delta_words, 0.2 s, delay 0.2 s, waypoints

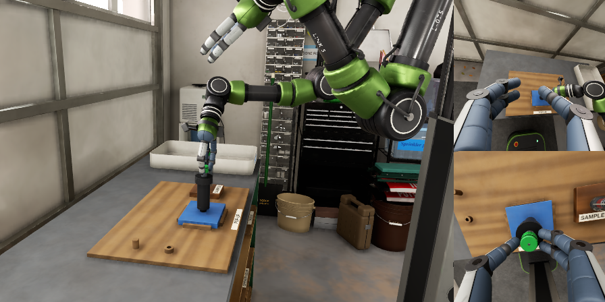R -57 319 1019, -8 100 -1, 21 2 98, 29, tips 0 -24 145, 12 23 146, -12 23 146. L -29 -18 784, -66 68 32, 26 -19 95, 28, tips 0 23 145, 12 -22 146, -12 -22 147. Base. Camera 1295, 1 25 97, 100 -3 0

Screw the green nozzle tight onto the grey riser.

R left 2 up 1 near 1 tipaway 2 ccw 35 tipleft 1 open 2t500499500i500501501m500500499 L right 0 tipaway 0 open 1t500500500i500500500m500500500 B500500500
